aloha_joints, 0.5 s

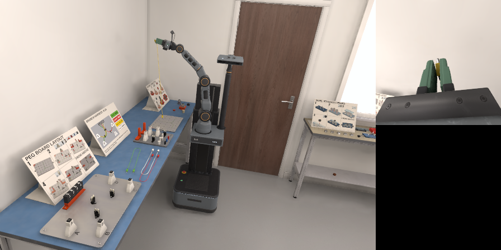R joints 80 0 49 1 27 0, 136 -438 772, 17 -95 25, -98 -18 -1, 10. Torso joints 447. Base. Camera 2185 116 987, -91 -11 -41, -15 99 7
[1.400, -0.007, 0.854, 0.010, 0.469, -0.002, 0.11, 0.447, 0.000, 0.000, 0.000]

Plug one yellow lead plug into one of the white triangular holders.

[1.400, -0.007, 0.854, 0.010, 0.471, -0.003, 0.00, 0.447, 0.000, 0.000, 0.001]
